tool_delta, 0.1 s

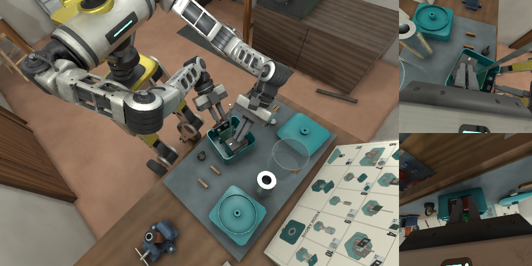R -11 658 398, 36 72 -59, 85 0 53, 14. L 41 600 303, -47 72 -50, -72 2 70, 4. Base. Camera 707, -12 87 47, 99 14 0

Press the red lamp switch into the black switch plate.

R492500508501498501487 L487501514498497498503 B500500500
